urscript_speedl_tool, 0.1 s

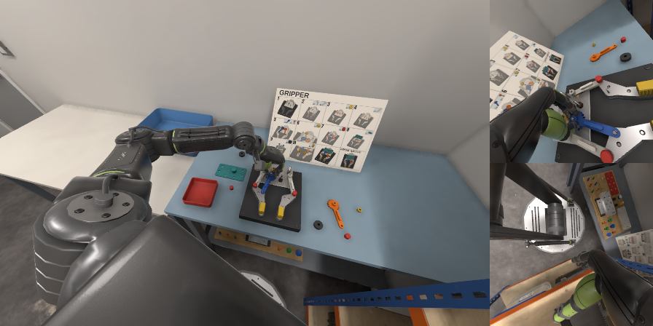R 201 670 -231, 18 76 -63, -23 65 72, 96, tips 15 -12 123, 21 106 124, 4 106 125, -13 107 122, -28 104 102. L 103 503 382, 1 100 -1, -97 1 -24, 7, tips 15 -35 124, 24 -56 125, 6 -58 125, -9 -40 62, -21 -39 56. Base. Head 33 49. Camera 1425, 0 76 65, 100 0 0

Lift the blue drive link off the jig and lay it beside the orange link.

speedl(in_tool([0.000, 0.000, 0.000, 0.00, 0.00, 0.00]), a=5) # right
rq_move(0) # right
set_thumb([0.000, 0.000, 0.000]) # right
set_index([0.000, 0.000, 0.000]) # right
set_middle([0.000, 0.000, 0.000]) # right
set_ring([0.000, 0.000, 0.000]) # right
set_little([0.000, 0.000, 0.000]) # right
speedl(in_tool([0.000, -0.002, -0.080, 0.00, 0.00, 0.00]), a=5) # left
rq_move(255) # left
set_thumb([0.000, 0.000, 0.000]) # left
set_index([0.000, 0.000, 0.000]) # left
set_middle([0.000, 0.000, 0.000]) # left
set_ring([0.000, 0.000, -0.017]) # left
set_little([0.000, 0.000, 0.000]) # left
set_base([0.000, 0.000, 0.00])
set_head([0.00, 0.00])
